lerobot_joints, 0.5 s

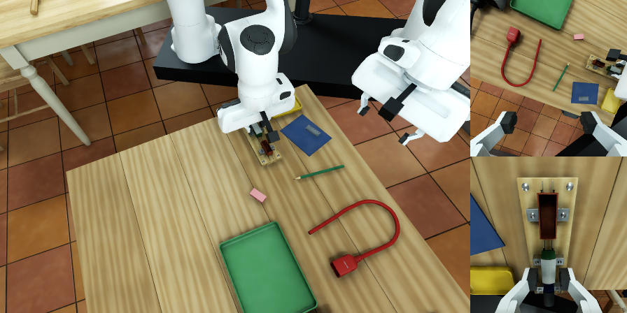R joints 53 14 -15 144 8 22 -2, 430 -80 48, 1 -1 -100, 55 -84 1, 26. L joints -87 42 103 145 -56 33 -158, 523 186 231, 30 -30 -91, -57 -82 8, 80. Camera 936 -2 737, -50 -14 -86, -19 98 -6
{"right_j1.pos": 53.2, "right_j2.pos": 14.3, "right_j3.pos": -14.6, "right_j4.pos": 144.0, "right_j5.pos": 8.0, "right_j6.pos": 22.4, "right_j7.pos": -1.7, "right_grip.pos": 32, "left_j1.pos": -87.5, "left_j2.pos": 42.0, "left_j3.pos": 102.8, "left_j4.pos": 145.5, "left_j5.pos": -55.8, "left_j6.pos": 33.4, "left_j7.pos": -157.9, "left_grip.pos": 100}

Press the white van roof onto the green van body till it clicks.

{"right_j1.pos": 52.9, "right_j2.pos": 13.4, "right_j3.pos": -14.5, "right_j4.pos": 143.5, "right_j5.pos": 8.1, "right_j6.pos": 23.7, "right_j7.pos": -2.0, "right_grip.pos": 0, "left_j1.pos": -87.5, "left_j2.pos": 42.0, "left_j3.pos": 102.7, "left_j4.pos": 145.5, "left_j5.pos": -55.8, "left_j6.pos": 33.3, "left_j7.pos": -157.9, "left_grip.pos": 100}
